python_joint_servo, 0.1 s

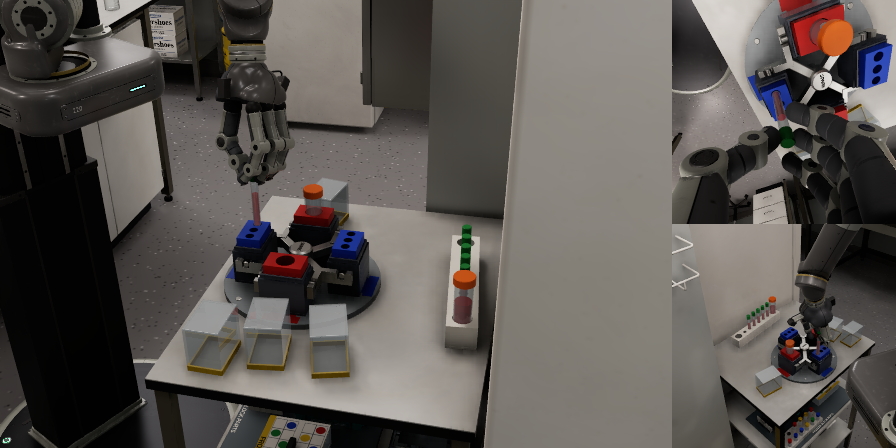R joints -47 17 -18 137 -37 31 43, 425 109 1036, 20 -24 -95, 98 9 18, 10, tips 0 -15 175, 30 10 176, 0 18 179, -30 9 176. Torso joints 886. Base. Camera 1343 -735 1637, -57 65 -50, 76 65 -2
arm.servo_j([-0.816, 0.295, -0.321, 2.393, -0.648, 0.540, 0.759])
arm.gripper.move(0.010)
arm.move_thumb(0.000, -0.015, 0.175)
arm.move_index(0.030, 0.010, 0.176)
arm.move_middle(0.000, 0.018, 0.179)
arm.move_ring(-0.030, 0.009, 0.176)
torso.move(0.886)
base.move(0.000, 0.000, 0.000)

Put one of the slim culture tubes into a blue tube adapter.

arm.servo_j([-0.857, 0.365, -0.365, 2.399, -0.624, 0.454, 0.800])
arm.gripper.move(0.000)
arm.move_thumb(0.000, -0.008, 0.172)
arm.move_index(0.030, 0.011, 0.176)
arm.move_middle(0.000, 0.006, 0.175)
